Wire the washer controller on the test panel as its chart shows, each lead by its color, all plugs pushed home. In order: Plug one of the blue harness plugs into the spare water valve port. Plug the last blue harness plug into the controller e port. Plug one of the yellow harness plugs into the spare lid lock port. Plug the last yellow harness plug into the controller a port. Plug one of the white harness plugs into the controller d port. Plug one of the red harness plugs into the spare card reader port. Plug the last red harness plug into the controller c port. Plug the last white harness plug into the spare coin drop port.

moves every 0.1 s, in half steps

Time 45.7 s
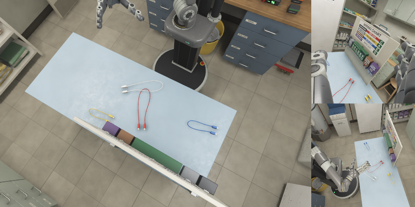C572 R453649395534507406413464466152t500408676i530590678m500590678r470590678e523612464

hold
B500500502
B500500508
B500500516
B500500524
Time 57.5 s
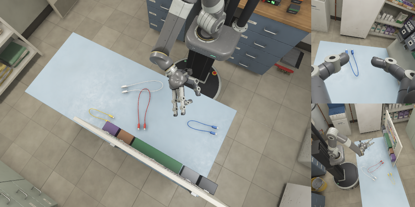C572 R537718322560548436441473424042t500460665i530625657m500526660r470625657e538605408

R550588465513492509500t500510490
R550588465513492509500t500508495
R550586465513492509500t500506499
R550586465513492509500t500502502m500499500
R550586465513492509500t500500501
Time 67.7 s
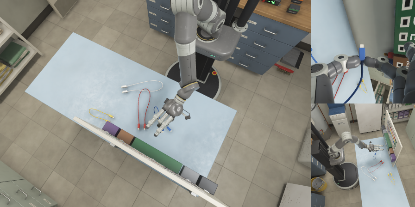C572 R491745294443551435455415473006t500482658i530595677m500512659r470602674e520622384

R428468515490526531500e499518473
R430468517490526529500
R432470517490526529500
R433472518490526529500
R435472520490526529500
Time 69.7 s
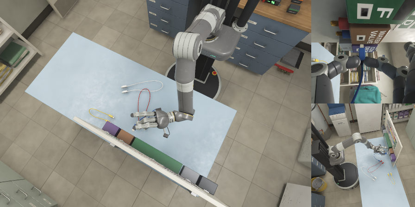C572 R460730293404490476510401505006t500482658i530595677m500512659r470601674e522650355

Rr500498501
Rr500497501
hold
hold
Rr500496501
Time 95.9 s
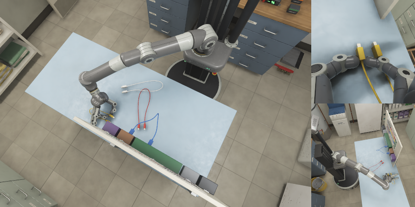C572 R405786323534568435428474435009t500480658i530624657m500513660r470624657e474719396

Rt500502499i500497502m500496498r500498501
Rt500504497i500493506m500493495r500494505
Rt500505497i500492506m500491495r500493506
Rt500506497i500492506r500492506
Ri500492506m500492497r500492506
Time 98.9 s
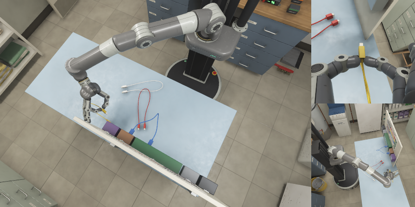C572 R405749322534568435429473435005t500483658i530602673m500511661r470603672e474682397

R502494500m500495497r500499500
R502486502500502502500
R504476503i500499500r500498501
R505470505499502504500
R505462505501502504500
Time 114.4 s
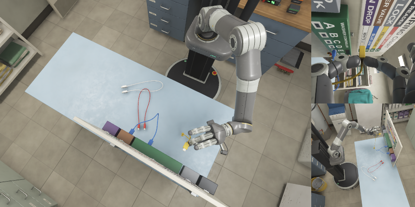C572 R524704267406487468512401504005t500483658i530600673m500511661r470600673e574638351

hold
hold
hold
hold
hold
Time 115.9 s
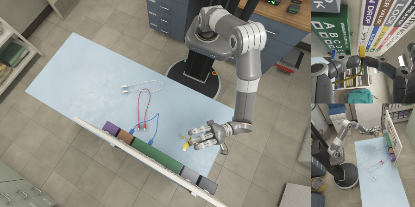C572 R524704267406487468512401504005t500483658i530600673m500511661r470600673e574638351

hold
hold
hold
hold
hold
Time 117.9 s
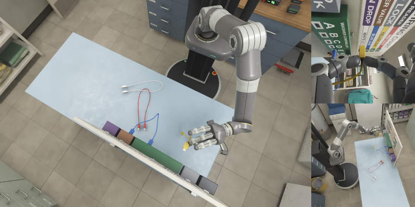C572 R524704267406487468512401504005t500483658i530600673m500511661r470600673e574638351

hold
hold
hold
hold
hold
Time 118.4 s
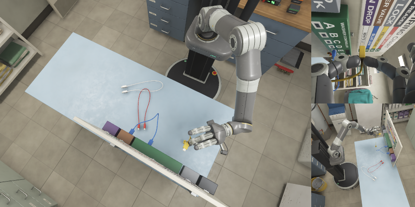C572 R524704267406487468512401504005t500483658i530600673m500511661r470600673e574638351

hold
hold
hold
hold
hold
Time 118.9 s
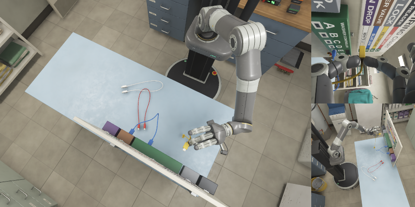C572 R524704267406487468512401504005t500483658i530600673m500511661r470600673e574638351

hold
hold
hold
hold
hold
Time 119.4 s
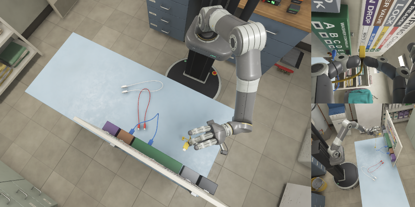C572 R524704267406487468512401504005t500483658i530600673m500511661r470600673e574638351

hold
hold
hold
hold
hold
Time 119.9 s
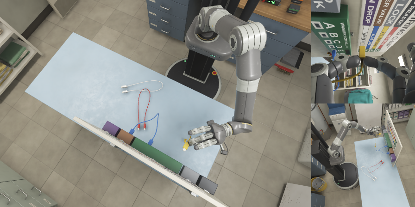C572 R524704267406487468512401504005t500483658i530600673m500511661r470600673e574638351

hold
hold
hold
hold
hold
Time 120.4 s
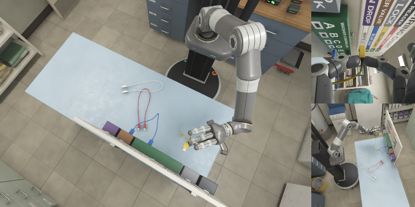C572 R524704267406487468512401504005t500483658i530600673m500511661r470600673e574638351

hold
hold
hold
hold
hold
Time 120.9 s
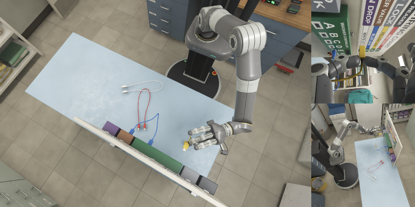C572 R524704267406487468512401504005t500483658i530600673m500511661r470600673e574638351

hold
hold
hold
hold
hold
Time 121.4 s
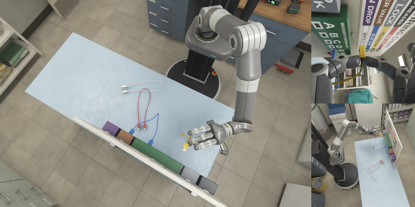C572 R524704267406487468512401504005t500483658i530600673m500511661r470600673e574638351

hold
hold
hold
hold
hold
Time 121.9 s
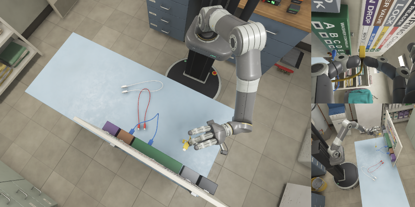C572 R524704267406487468512401504005t500483658i530600673m500511661r470600673e574638351

hold
hold
hold
hold
hold
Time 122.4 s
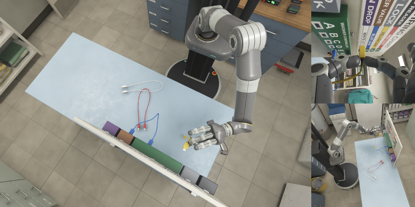C572 R524704267406487468512401504005t500483658i530600673m500511661r470600673e574638351

hold
hold
hold
hold
hold
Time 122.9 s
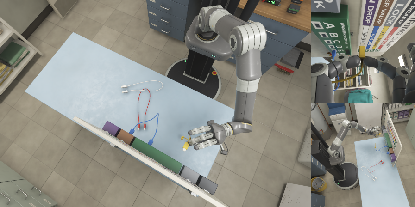C572 R524704267406487468512401504005t500483658i530600673m500511661r470600673e574638351

hold
hold
hold
hold
hold
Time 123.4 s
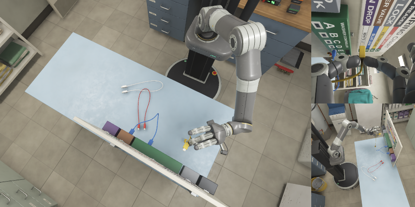C572 R524704267406487468512401504005t500483658i530600673m500511661r470600673e574638351

hold
hold
hold
hold
hold
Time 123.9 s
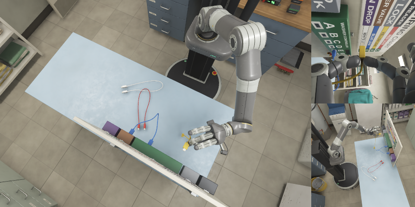C572 R524704267406487468512401504005t500483658i530600673m500511661r470600673e574638351

hold
hold
hold
hold
hold
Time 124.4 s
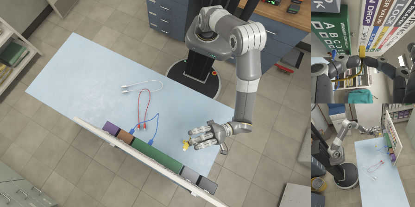C572 R524704267406487468512401504005t500483658i530600673m500511661r470600673e574638351

hold
hold
hold
hold
hold
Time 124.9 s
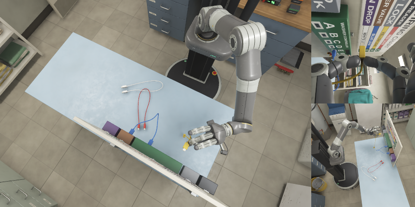C572 R524704267406487468512401504005t500483658i530600673m500511661r470600673e574638351

hold
hold
hold
hold
hold
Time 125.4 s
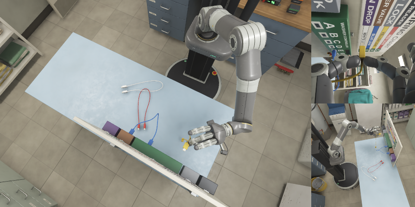C572 R524704267406487468512401504005t500483658i530600673m500511661r470600673e574638351

hold
hold
hold
hold
hold
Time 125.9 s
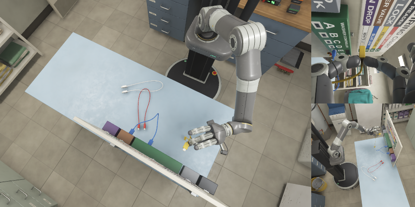C572 R524704267406487468512401504005t500483658i530600673m500511661r470600673e574638351

hold
hold
hold
hold
hold
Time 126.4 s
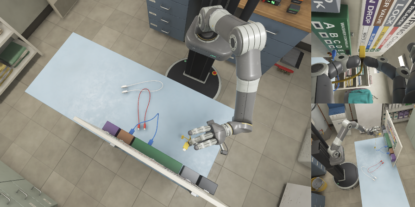C572 R524704267406487468512401504005t500483658i530600673m500511661r470600673e574638351

hold
hold
hold
hold
hold
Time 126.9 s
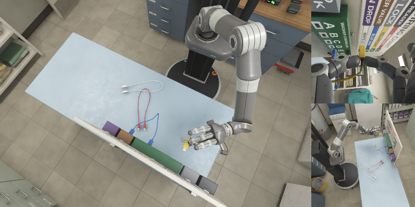C572 R524704267406487468512401504005t500483658i530600673m500511661r470600673e574638351

hold
hold
hold
hold
hold
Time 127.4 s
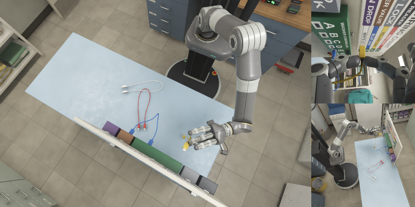C572 R524704267406487468512401504005t500483658i530600673m500511661r470600673e574638351

hold
hold
hold
hold
hold
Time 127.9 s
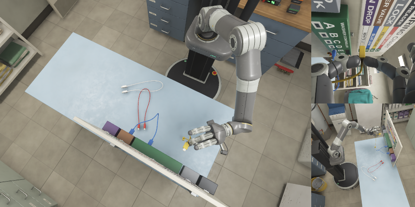C572 R524704267406487468512401504005t500483658i530600673m500511661r470600673e574638351

hold
hold
hold
hold
R504500503
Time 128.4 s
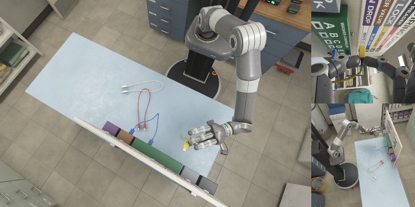C572 R524704267406487468512401504005t500483658i530600673m500511661r470600673e574638351

R509500506
R517500509
R524500515500502500500
R531500518e513498505
R535500521
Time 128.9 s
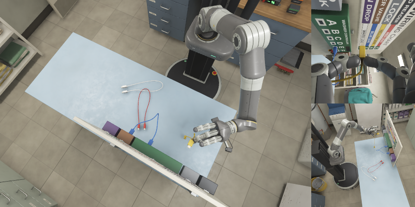C572 R530704270406487469512401504005t500483658i530600673m500511661r470600673e577638353

R537502521
R537500521
R537500521
R537502521
R533506519
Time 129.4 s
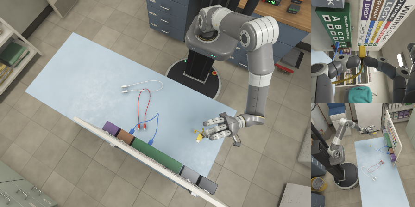C572 R541705276406487469512401505005t500483658i530600673m500511661r470600673e583636355

R528514515
R518524512
R509534506
R496542497e502530478
R485548491
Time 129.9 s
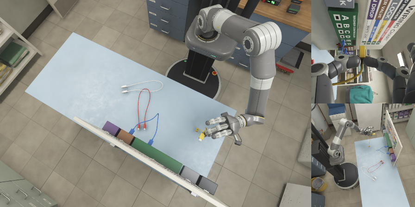C572 R543714278406487469512401504005t500483658i530600673m500511661r470600673e587641353

R474550487
R467548483
R461544478m500493496
R458540476t500505498i500498501m500492496r500498501
R456534475t500506497i500496502m500491495r500496502
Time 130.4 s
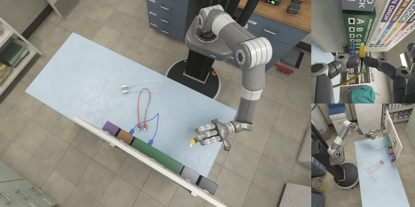C572 R533726272406487470513401505005t500483658i530600674m500511661r470599674e584651345

R454526473m500490495e465526479
R455518467t500507496i500496502m500489494r500497502e461522482
R456514465t500508496m500488493r500498501
R464508467r500498501
R473504470
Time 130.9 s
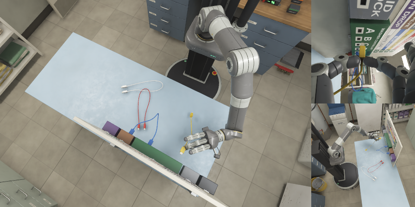C572 R522730263406487470513401505005t500483659i530595676m500511661r470595676e576659340

R484500479
R490500488
R497498493t500507496m500490494
Rt500505497i500499501m500493496r500499501
Rt500504498i500501500m500494497r500501500
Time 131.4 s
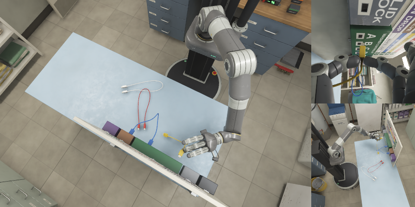C572 R520730260406487469512401504005t500483659i530595676m500511661r470595676e574660340

Ri500503499r500503499
Rr500504498
Ri500503498
hold
hold
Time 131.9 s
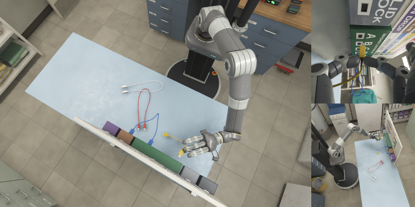C572 R520730260406487469512401504005t500483659i530598674m500511661r470599675e574660340

R504500499
R513500494503498496500
R527500489503498493500i500501500r500501499
R535498486502500490500
R543498480502500488500
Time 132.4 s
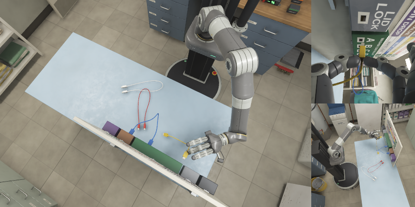C572 R527730258405493468506400503005t500483659i530600674m500511661r470599674e575659340

R541498475504498489500
R538498473504498489500e500500500
R532498473504498491500e498504498
R522500480502498492500e498504498
R514500489501500494500e498504498
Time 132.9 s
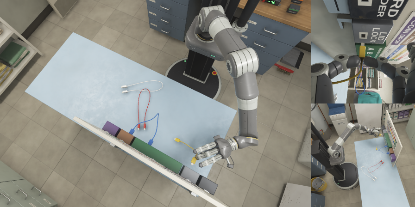C572 R535730251406502467498400500005t500483659i530600674m500511661r470600674e576660340

R507498495
R500498498500498500500
R500500500
hold
hold
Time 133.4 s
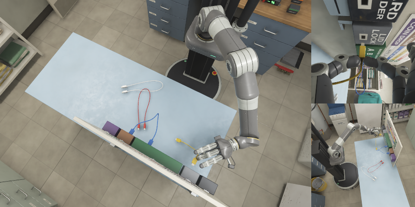C572 R536730250406503467497400499005t500483659i530600674m500511661r470600674e576660340

R495500493
R490498486
R488498479
R490500480
R493500484500500498500
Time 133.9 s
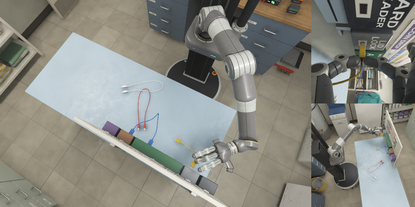C572 R534730246406503467497400499005t500483659i530600674m500511661r470600674e575662339

R494500491
Rt500505497
R496500497i500498501m500492496r500498501
Rt500506496i500497501m500491495r500497502
Ri500496502m500490494r500496502
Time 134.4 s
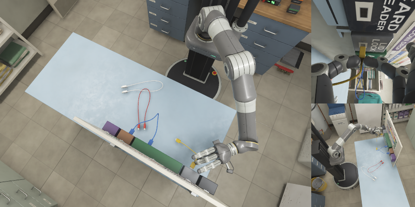C572 R534730245406504467496400499005t500483659i530598675m500511661r470598675e574663339

Rt500508495i500498501m500487493r500498501
R496498499t500512493i500501500m500481488r500501500
R494498499t500514492i500500499m500479487r500501500
R492498498i500499500m500479486r500499501
R490498498i500498501r500497501
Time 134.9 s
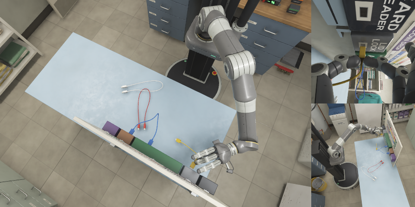C572 R533730245406504467496400499005t500483658i530596675m500511661r470597676e574663339

R489498494
R485498491
R480496488
R480496486
R478496486
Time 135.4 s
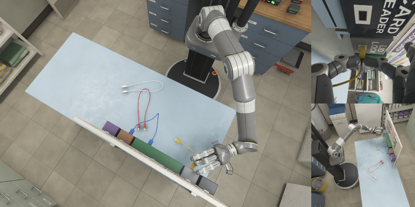C572 R532730244406504467496400499005t500483658i530595676m500511660r470595676e573664338

R480498488
R483496491
hold
hold
R485498491t500507496m500488494
